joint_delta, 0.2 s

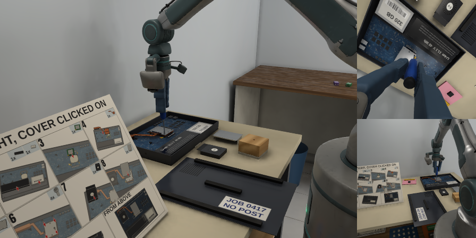R joints 3 44 81 0 56 -23, 670 -35 121, -1 0 -100, -34 94 1, 20. Torso joints 161. Base. Camera 65 802 471, 51 -79 -35, -84 -54 -1

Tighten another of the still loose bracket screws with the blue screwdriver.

R504505493505495813480 B500500500
